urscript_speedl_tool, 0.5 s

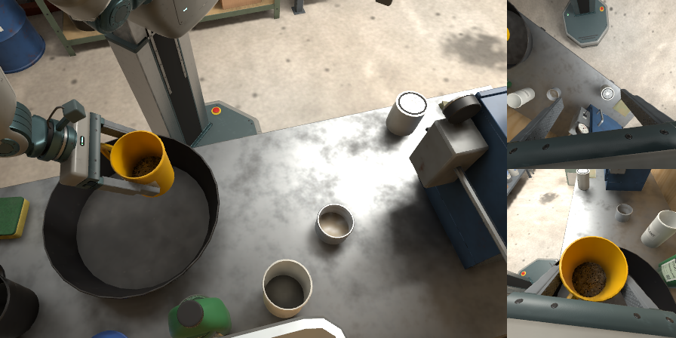R -225 639 350, 62 77 16, 15 8 -99, 98. L 230 370 555, 0 100 0, 53 0 85, 128. Camera 1697, -2 88 47, 100 2 0

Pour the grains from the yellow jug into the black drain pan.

speedl(in_tool([0.000, 0.000, 0.008, 0.17, 0.24, 1.37]), a=5) # right
rq_move(78) # right
speedl(in_tool([0.000, 0.000, 0.000, 0.00, 0.00, 0.00]), a=5) # left
rq_move(0) # left
